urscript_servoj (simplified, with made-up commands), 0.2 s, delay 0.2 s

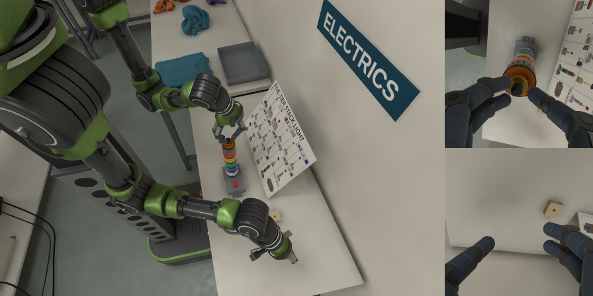R joints 27 -12 113 -14 -62 -128, 444 -384 171, 30 17 -94, -36 93 5, 56, tips 0 -37 145, 12 37 147, -12 36 147. L joints -50 1 125 -28 -102 -137, 352 -38 298, -10 -2 -100, 99 8 -10, 18, tips 0 19 145, 12 -17 147, -12 -16 146. Torso joints 740. Base. Camera 301 -519 947, 3 56 -83, 98 -18 -9
right: servoj([0.4633, -0.2112, 1.9733, -0.2410, -1.0824, -2.2322])
right: rq_move(141)
right: set_thumb([0.000, -0.037, 0.145])
right: set_index([0.012, 0.037, 0.147])
right: set_middle([-0.012, 0.036, 0.147])
left: servoj([-0.8640, 0.0117, 2.1873, -0.4813, -1.7824, -2.3978])
left: rq_move(218)
left: set_thumb([0.000, 0.019, 0.145])
left: set_index([0.012, -0.017, 0.147])
left: set_middle([-0.012, -0.016, 0.146])
set_torso([0.740])
set_base([0.000, 0.000, 0.0000])

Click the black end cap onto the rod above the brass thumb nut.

right: servoj([0.4622, -0.2102, 1.9718, -0.2421, -1.0823, -2.2311])
right: set_index([0.012, 0.036, 0.147])
left: servoj([-0.8405, 0.0108, 2.2329, -0.4658, -1.8036, -2.4246])
left: rq_move(153)
left: set_thumb([0.000, 0.035, 0.145])
left: set_index([0.012, -0.033, 0.147])
left: set_middle([-0.012, -0.033, 0.146])
